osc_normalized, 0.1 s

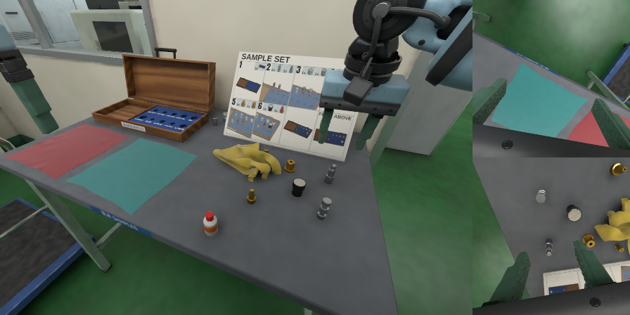R 601 -141 180, 13 -4 -99, 21 98 -1, 57. L 461 381 249, 0 0 -100, 0 100 0, 110. Base. Head 8 36. Camera 243 13 379, 80 12 -59, 14 -99 0

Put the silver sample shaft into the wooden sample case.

[0.055, -0.032, -0.046, -0.001, -0.016, -0.011, 0.05, 0.000, 0.000, 0.000, 0.000, 0.000, 0.000, -1.00, 0.000, 0.000, 0.000, 0.000, 0.000]
